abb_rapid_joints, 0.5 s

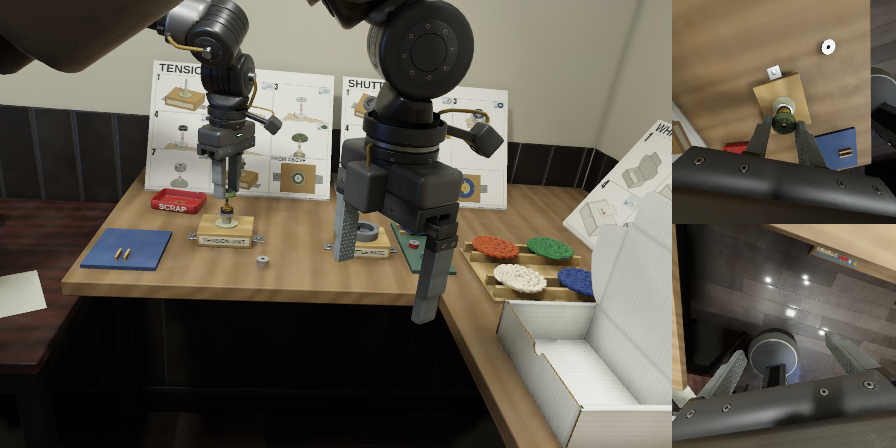R joints 132 21 -128 88 -71 40 151, 566 -238 217, 0 0 -100, 0 -100 0, 110. L joints 114 20 -129 69 -70 32 77, 639 285 103, 0 0 -100, -86 -51 0, 33. Torso joints 669. Camera 268 -554 462, 55 73 -41, 82 -56 10
T_ROB_R: MoveAbsJ [132.0,20.6,-128.0,87.9,-71.2,39.5,150.6], vmax, fine, tool0;
T_ROB_R: g_MoveTo 110.0;
T_ROB_L: MoveAbsJ [114.5,20.0,-129.0,68.7,-70.3,31.9,76.8], vmax, fine, tool0;
T_ROB_L: g_MoveTo 32.6;
Set_torso [669.2];

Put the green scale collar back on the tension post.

T_ROB_L: MoveAbsJ [113.4,20.2,-128.7,68.9,-69.6,30.9,77.2], vmax, fine, tool0;
T_ROB_L: g_MoveTo 24.7;
